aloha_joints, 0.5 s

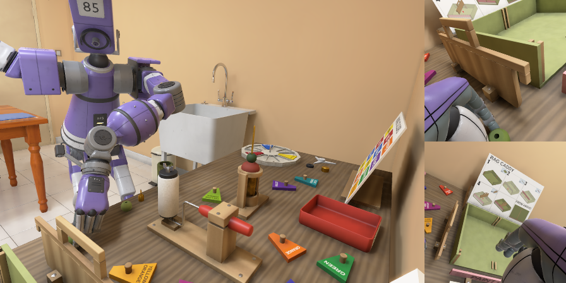R joints 27 122 29 106 109 -67 31, 486 -317 1144, 0 0 -100, 100 0 0, 96, tips 15 -12 123, 21 106 124, 4 106 125, -13 107 122. L joints 116 0 -108 68 52 -46 94, 616 -159 779, -1 -31 -95, -100 4 0, 13, tips 15 -27 124, 15 -66 125, 7 -43 72, -10 -40 64. Torso joints 334. Base. Camera 1154 -179 1144, -79 54 -27, 55 83 5
[2.029, -0.003, -1.886, 1.189, 0.904, -0.811, 1.643, 0.14, 0.015, -0.027, 0.124, 0.015, -0.066, 0.125, 0.007, -0.043, 0.072, -0.010, -0.040, 0.064, 0.477, 2.136, 0.502, 1.849, 1.903, -1.172, 0.548, 1.00, 0.015, -0.012, 0.123, 0.021, 0.106, 0.124, 0.004, 0.106, 0.125, -0.013, 0.107, 0.122, 0.334, 0.000, 0.000, 0.000]

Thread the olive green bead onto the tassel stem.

[2.154, 0.118, -1.826, 1.218, 1.093, -0.833, 1.451, 0.00, 0.016, -0.031, 0.123, 0.016, -0.062, 0.124, 0.007, -0.043, 0.068, -0.010, -0.041, 0.061, 0.477, 2.135, 0.501, 1.851, 1.902, -1.170, 0.549, 1.00, 0.015, -0.012, 0.123, 0.021, 0.106, 0.124, 0.004, 0.106, 0.125, -0.013, 0.107, 0.122, 0.335, 0.000, 0.000, 0.000]
